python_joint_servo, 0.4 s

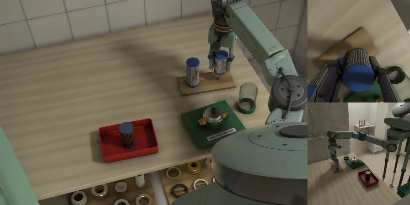R joints 49 106 -86 55 -79 102 -129, 834 -221 86, 1 0 -100, -68 -73 -1, 42. Torso joints 608. Camera -120 273 1021, 67 -17 -72, -31 -95 -6
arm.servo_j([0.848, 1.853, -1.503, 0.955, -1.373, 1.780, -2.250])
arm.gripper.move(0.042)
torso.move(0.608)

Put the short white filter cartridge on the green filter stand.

arm.servo_j([0.968, 1.955, -1.398, 1.175, -1.268, 1.862, -2.103])
arm.gripper.move(0.033)
